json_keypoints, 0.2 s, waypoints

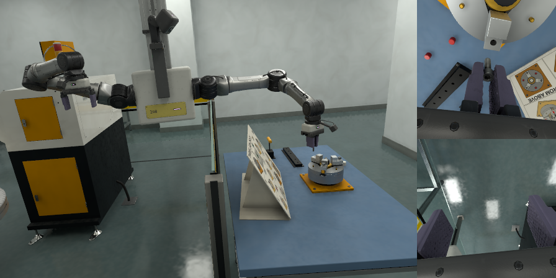R 365 -325 463, 0 0 -100, 0 -100 0, 94. L 353 673 169, 0 0 -100, 39 -92 0, 12. Base. Camera 1543 85 628, -95 8 -30, 11 99 -9
{"right": {"points": [364.7, -324.4, 583.3, 364.6, -267.5, 463.3, 364.7, -381.5, 463.4]}, "left": {"points": [353.1, 673.3, 288.8, 358.8, 658.4, 168.8, 346.3, 687.7, 168.8]}, "base": [0.0, 0.0, 0.000]}

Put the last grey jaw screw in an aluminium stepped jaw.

{"right": {"points": [364.4, -324.5, 583.2, 364.3, -267.5, 463.2, 364.4, -381.5, 463.2]}, "left": {"points": [366.1, 673.9, 277.8, 369.5, 664.5, 157.8, 361.5, 682.8, 157.8]}, "base": [0.1, 0.1, 0.000]}
